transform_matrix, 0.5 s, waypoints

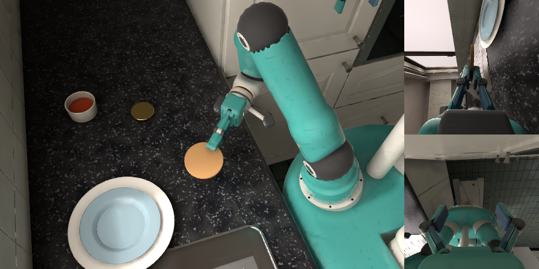R 430 -61 233, 0 0 -100, 0 -100 0, 96. L 182 429 121, -68 71 -17, 13 -11 -99, 6. Camera -282 608 859, 55 -18 -81, -30 -95 1
right matrix: 1.000 0.000 -0.001 0.430 0.000 -1.000 0.001 -0.061 -0.001 -0.001 -1.000 0.233; gripper: 0.096
left matrix: 0.718 0.130 -0.684 0.182 0.696 -0.107 0.711 0.429 0.020 -0.986 -0.167 0.121; gripper: 0.006

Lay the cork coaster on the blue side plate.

right matrix: 1.000 0.000 -0.001 0.430 0.000 -1.000 0.000 -0.061 -0.001 0.000 -1.000 0.233
left matrix: 0.571 0.241 -0.785 0.143 0.821 -0.163 0.547 0.623 0.004 -0.957 -0.291 0.079; gripper: 0.000
